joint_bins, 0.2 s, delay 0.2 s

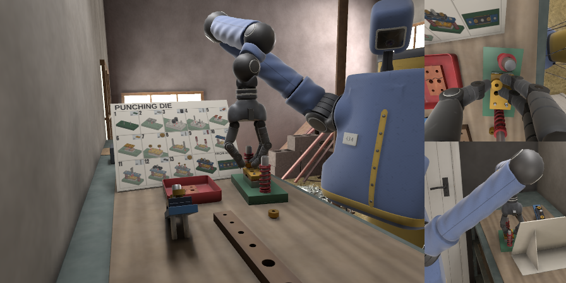R joints 137 29 -113 127 -66 33 26, 565 -66 93, 0 1 -100, -95 32 0, 14, tips 0 -19 176, 15 19 178, -15 17 178. Torso joints 456. Camera 1019 638 281, -43 -89 -15, -90 44 -3

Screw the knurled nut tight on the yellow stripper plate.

126 130 131 129 125 127 203 0 128 131 126 128 125 127 128 126 127 127
